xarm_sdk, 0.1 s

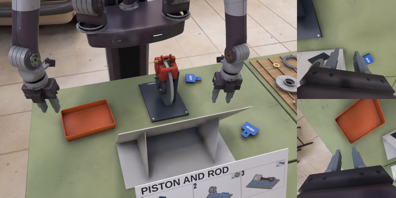R 375 -396 979, -4 6 -100, 33 94 4, 34. L 454 244 915, -1 0 -100, 31 95 -1, 46. Base. Camera 1021 -254 1619, -66 22 -72, 30 95 2
right.set_servo_cartesian([375.4, -395.8, 979.0, 177.7, -3.3, 160.8])
right.set_gripper_position(307)
left.set_servo_cartesian([453.7, 244.2, 915.1, -179.7, -0.5, 162.0])
left.set_gripper_position(412)
base.move(0.0, 0.0, 0.0)

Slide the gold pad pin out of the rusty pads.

right.set_servo_cartesian([364.0, -343.6, 991.0, 176.4, -6.0, 151.4])
left.set_servo_cartesian([477.8, 259.6, 904.3, -180.2, -0.1, 153.0])
